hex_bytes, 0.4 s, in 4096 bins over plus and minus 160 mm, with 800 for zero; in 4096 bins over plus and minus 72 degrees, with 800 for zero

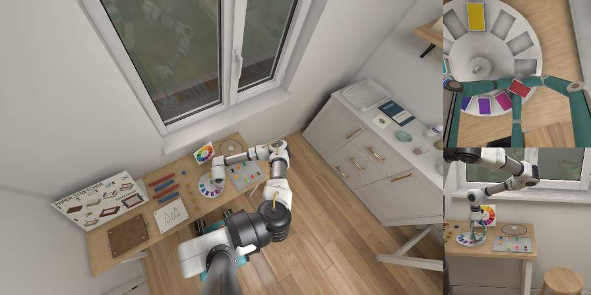R -21 1218 312, 0 100 0, 93 0 -37, 20, tips 0 -16 198, 15 8 198, -15 8 198. Base. Camera 1996, 0 89 46, 100 0 0

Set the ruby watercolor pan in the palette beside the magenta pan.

800800800800800800F7280080080080181980781F8037F8800800800
